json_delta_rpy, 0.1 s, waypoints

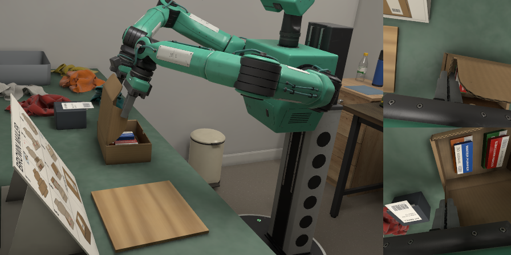R 678 -87 989, 34 0 -94, 1 100 0, 2. L 678 117 989, 35 0 -94, 0 -100 0, 2. Base. Camera 899 1267 1395, -34 -87 -35, -94 33 8

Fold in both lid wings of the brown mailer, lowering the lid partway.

{"right": {"position": {"x": -35.2, "y": -1.7, "z": -27.8}, "rotation": {"roll": -0.4, "pitch": -19.8, "yaw": -0.1}, "grip": 0.00}, "left": {"position": {"x": -33.1, "y": 3.1, "z": -28.0}, "rotation": {"roll": -0.3, "pitch": -19.9, "yaw": 0.4}, "grip": 0.00}, "base": {"forward": 0.0, "left": -0.1, "turn_left": 0.0}}
